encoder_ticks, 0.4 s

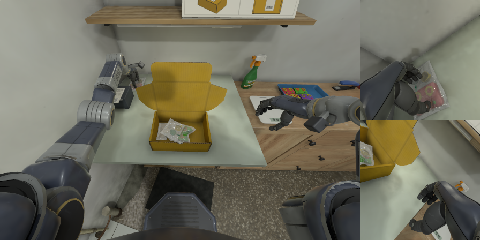R joints 87 61 -54 121 82 -90 -4, 368 -306 147, 13 5 -99, 90 42 14, 52, tips 15 14 124, 21 80 125, 4 80 125, -13 81 122, -27 79 112. L joints 12 76 -20 15 21 -52 -2, 759 297 22, 5 0 -100, -100 -8 -5, 58, tips 15 -11 124, 21 -84 125, 4 -84 125, -12 -85 121, -28 -82 109. Torso joints 503. Base. Camera 74 1 512, 62 1 -79, 2 -100 0
3036,2739,1437,3425,2976,1019,2005,52,15,14,124,21,80,125,4,80,125,-13,81,122,-27,79,112,2181,2916,1819,2218,2288,1457,2020,58,15,-11,124,21,-84,125,4,-84,125,-12,-85,121,-28,-82,109,503,0,0,2048

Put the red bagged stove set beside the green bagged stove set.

3035,2740,1436,3424,2976,1019,2006,52,15,14,124,21,81,125,4,80,125,-13,81,122,-28,83,109,2180,2913,1821,2205,2288,1472,2017,45,15,-16,124,21,-76,125,4,-76,125,-12,-77,122,-28,-74,109,503,0,0,2048
